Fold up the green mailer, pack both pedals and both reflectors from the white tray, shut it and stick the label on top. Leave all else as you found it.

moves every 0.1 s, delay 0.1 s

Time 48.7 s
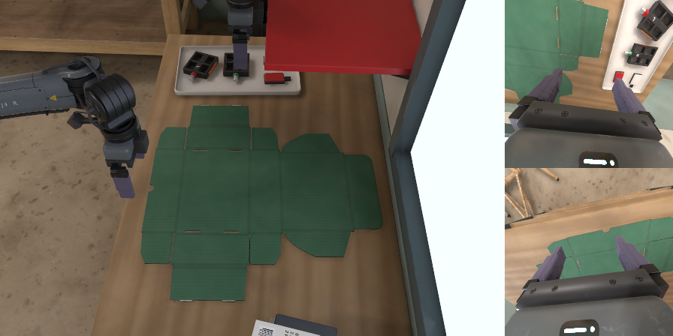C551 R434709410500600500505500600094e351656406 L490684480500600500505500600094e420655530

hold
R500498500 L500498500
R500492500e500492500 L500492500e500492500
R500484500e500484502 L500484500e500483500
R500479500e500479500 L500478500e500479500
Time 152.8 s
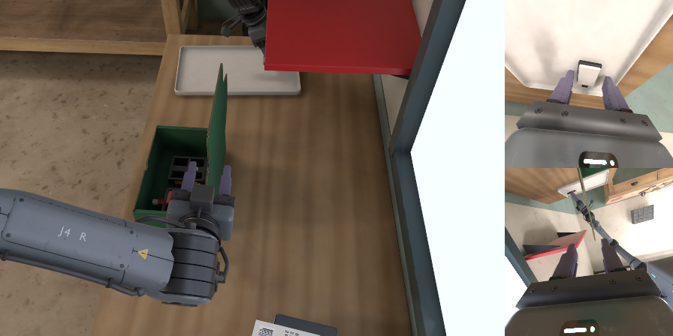C551 R478664378506521598401491508045e415599317 L512732536540592499503500600054e451602555

hold
hold
hold
hold
L500500500500500500494
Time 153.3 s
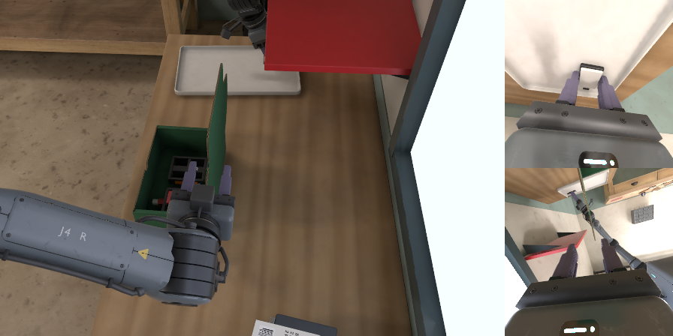C551 R479664378506521598401492508045e415599317 L512733536540591499503500600037e451603555

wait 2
L493487501
L484476500e494477525
L471476495e491478525
L460483483e487484520
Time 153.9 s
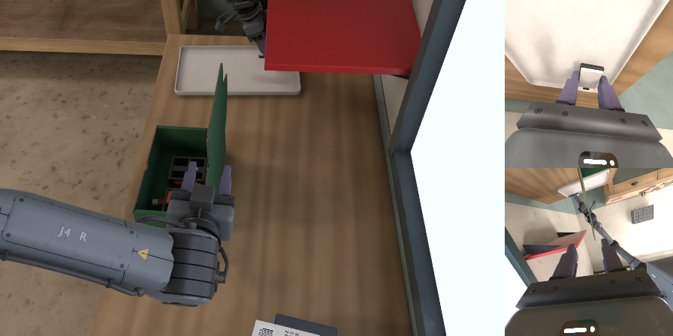C551 R479664378506521598401492508045e415599317 L507726536541591499503500600037e449598560

L460488467e490493511
L466489454500501500500e495501503
L469489448e499506497
L469489447500501500500e501509493
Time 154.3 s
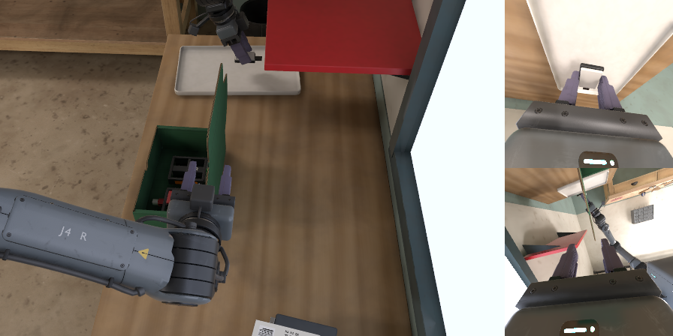C551 R479664378506521598401492508045e415599317 L491720520540591499504500600037e445594566

L470489448e502512490
L470489448e502515487
L470489447500501500500e503517484
L471490447e504520480
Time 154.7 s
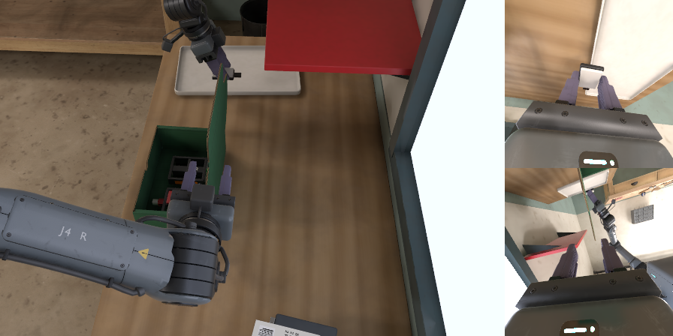C551 R479664378506521598401492508045e415598317 L477715497540591499505500600037e446599562

L475491446e505522475
L477493445500501500500e504524470
L480494443e503525466
L484495442500501500500e501526462
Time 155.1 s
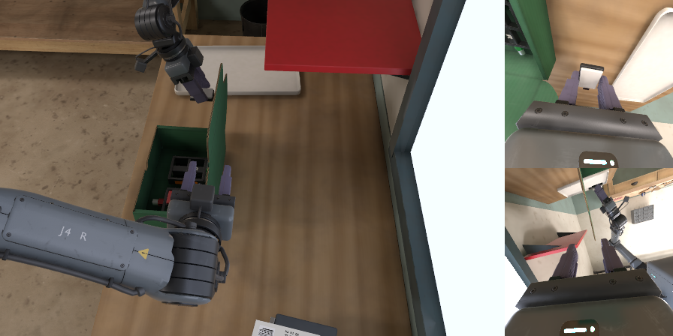C551 R479664378506521598401492508045e415598317 L465711472540591498506499600037e448609551

L487496440e498527458
L489497440500501500500
L490498439
L491498443
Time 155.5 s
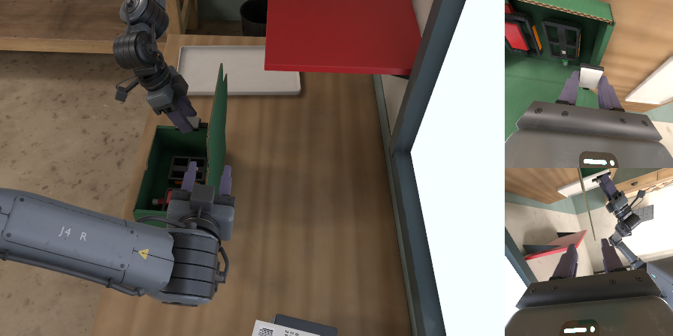C551 R479664378506521598401492508045e415599317 L460709446541591498507499600037e447621532

L495498465
L499499490499501500500
hold
hold
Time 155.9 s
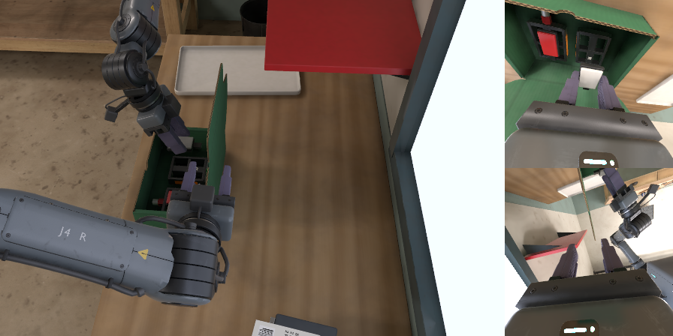C551 R479664378506521598401492508045e415598317 L458709433540591497508500600037e444626519

L500517499
L500534500
L500539500
L500536501500500500500e498504482
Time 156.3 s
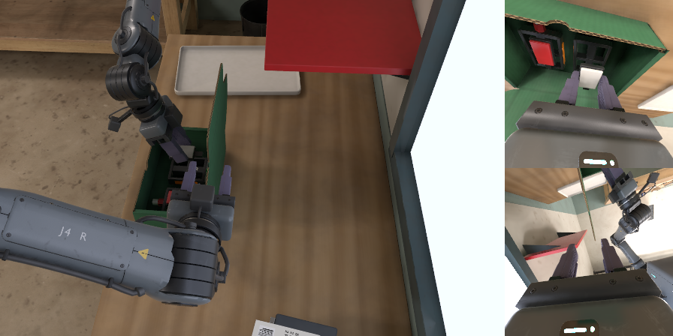C551 R478664378506521598401492508045e415599317 L458719433541591497508500600037e444627516

L500526501
L500513500500500500511
L500505500
hold
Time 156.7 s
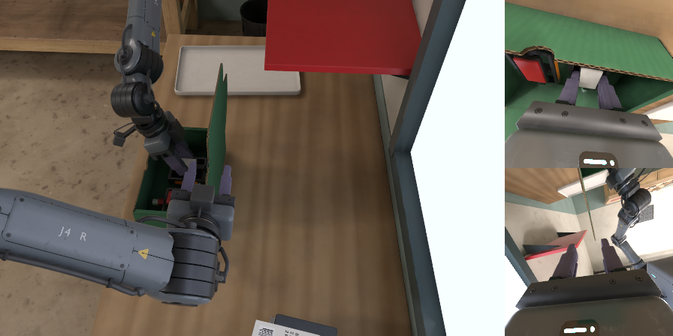C551 R479664378506521598401492508045e415599317 L458728433541591497508500600037e443628510

hold
hold
hold
L500501501
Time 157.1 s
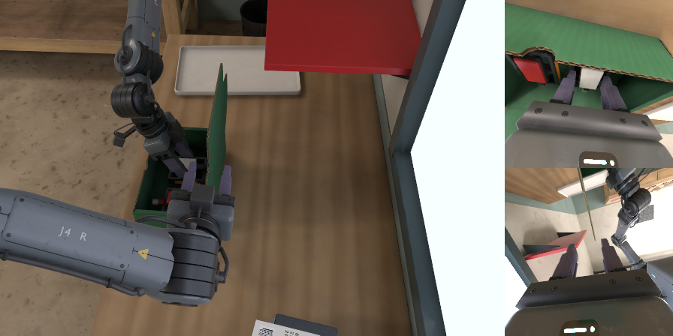C551 R479664378506521598401492508045e415599317 L458728433541591497508500600048e443628510

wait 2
R494503517500500497500 L498481502
R490506533500500494485 L497461505
R493508538 L496453512
R500506532500501499468 L496454516500501499517
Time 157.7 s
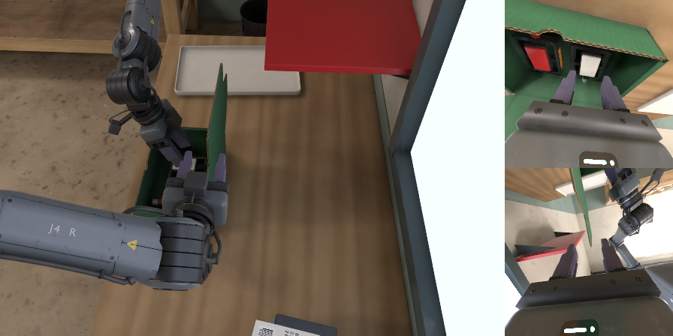C551 R476666387507521598400497507045e410602318 L457717435540591497508500600048e444627515

R502504523 L499464521498507495500
R501503515500500500500 L500476527497513492500
R502502510500500499487 L503483529497513492533e544462511
L503488524498510494500e532470503
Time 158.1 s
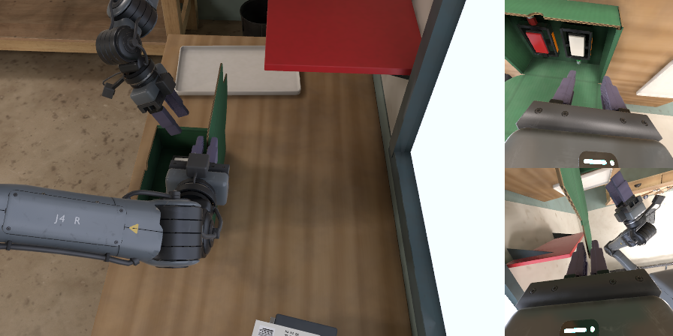C551 R477668397507520598400497508007e409606321 L456703445547587488521502598053e456616527

R498501501 L500493518499508495500e526476495
L501494516499507496500e525478488
L501494516498507496500e522479486
R500501501 L500494516498507497500e501496505
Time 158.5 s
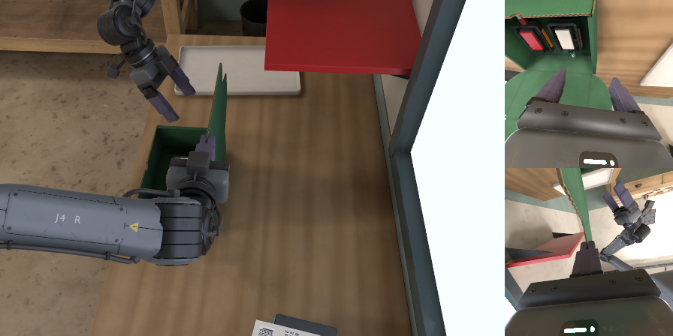C551 R476668397507520598400498508002e409607321 L457699453551583479533503594081e469604525

L504493522499509495513e485506528
L512491535498513491500e480499545
R497501501499500496500 L523489540496514490500e480485555
R493501502499500485500 L531491539497510493500e479476558
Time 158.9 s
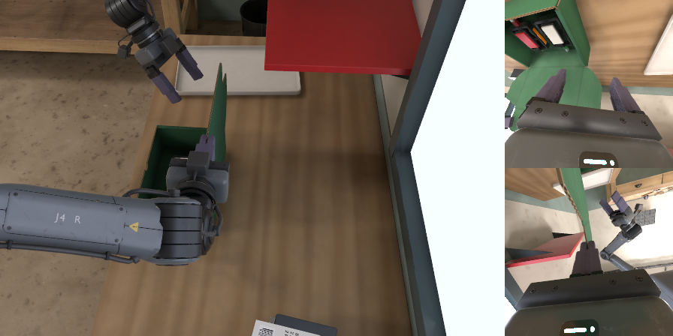C551 R476668397508520598400498508002e409607321 L461696465554577468549502587081e466602535

R486503501498500472500 L537495534498507495500e478473553
R479506502497500459500 L541498531498506496500e478475544
R475510502496501450500 L545499523499505497500e482481531
R474513502496501446500 L549499508500503498500e489490516
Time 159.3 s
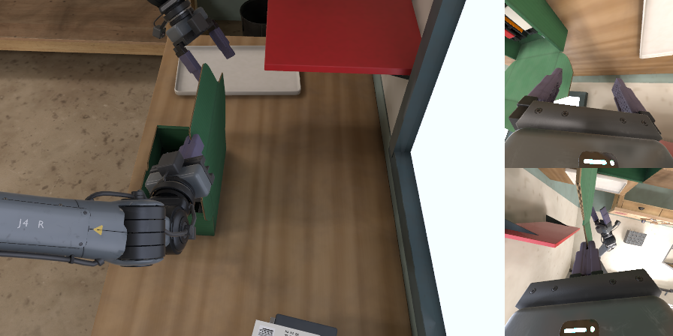C551 R469669398517518597411546507002e400606318 L478694480556572459558500581094e457591558

R476517502496501445500 L542499498e495498506
R479519502496500445500 L521499498
R482521502495500445500
R486522502495500446500
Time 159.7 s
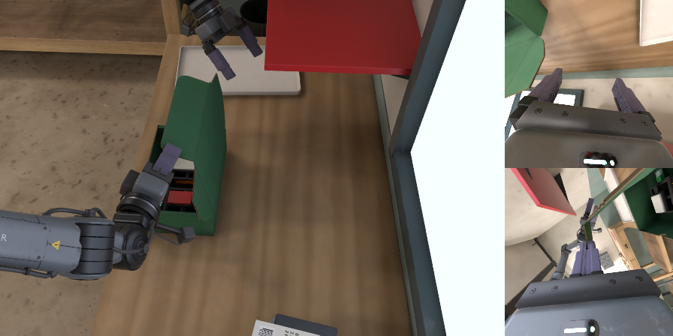C551 R459676399528504596475597503002e390607317 L492693480556571458560500580094e454589563

R491522501495501446500
R495522501495501445500
R498520501496501447500
R501516501496500452500
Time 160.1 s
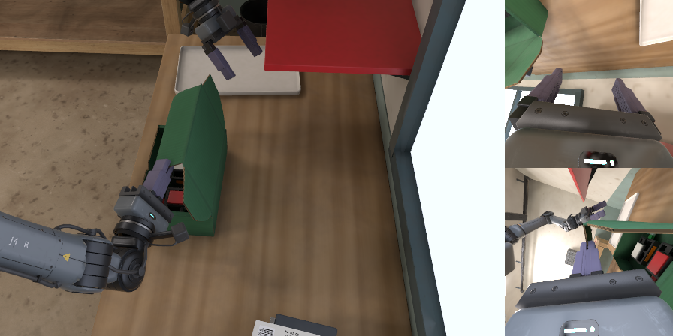C551 R455686399525488596555584496002e396614325 L492693480556571458560499580094e454589563

R502512501497500461500
R503508501498500471500
R502500501499500493500
R502490501502500526500
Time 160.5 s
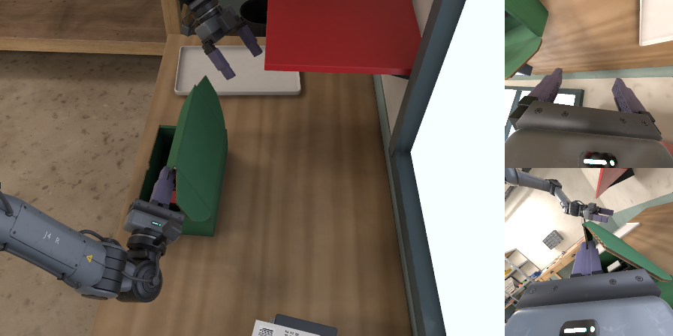C551 R456691399517482597588547493002e405621336 L492693480556571458560499580094e454589563

R503483499504500548500
R505480498504500555500
R508478498505499556500
R511478498505499555500
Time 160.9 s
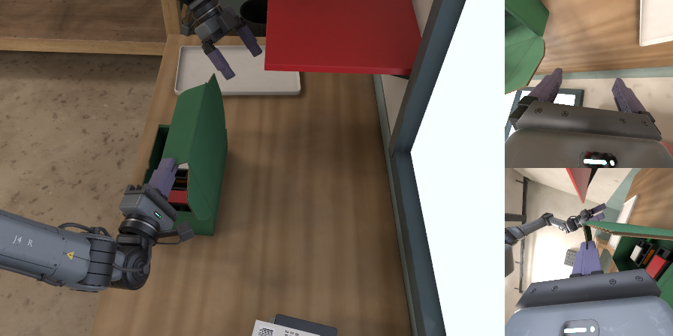C551 R458683399528493596536593497002e397614325 L492693480556571458560500580094e454589563

R510482499504499544523
R505491499502500522500
hold
hold
